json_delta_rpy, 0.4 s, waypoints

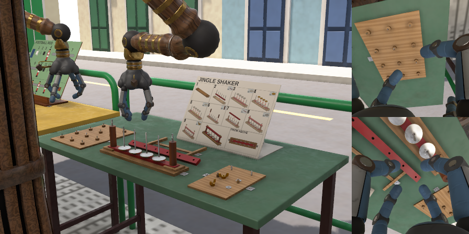R 471 8 153, 1 0 -100, -2 100 0, 60, tips 0 -39 179, 40 0 179, 0 40 179, -40 0 179. L 423 414 181, 0 0 -100, -57 82 0, 55, tips 0 38 168, 146 0 157, 0 -37 168, -146 0 157. Base. Camera -557 -1135 520, 72 65 -24, 67 -74 -2

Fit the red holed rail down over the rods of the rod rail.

{"right": {"position": {"x": 35.3, "y": -62.2, "z": -59.0}, "rotation": {"roll": -0.2, "pitch": 0.1, "yaw": 30.7}, "thumb": {"thumb_x": 0.0, "thumb_y": -0.1, "thumb_z": 0.0}, "index": {"index_x": 0.1, "index_y": 0.0, "index_z": -0.1}, "middle": {"middle_x": 0.0, "middle_y": 0.0, "middle_z": -0.1}, "ring": {"ring_x": 0.3, "ring_y": 0.0, "ring_z": -0.1}}, "left": {"position": {"x": 0.4, "y": -0.7, "z": 0.2}, "thumb": {"thumb_x": 0.0, "thumb_y": -0.2, "thumb_z": 0.2}, "index": {"index_x": 0.3, "index_y": 0.0, "index_z": -0.4}, "middle": {"middle_x": 0.0, "middle_y": -0.3, "middle_z": 0.1}, "ring": {"ring_x": -0.1, "ring_y": 0.0, "ring_z": -0.1}}, "base": {"forward": 0.0, "left": -0.1, "turn_left": 0.0}}
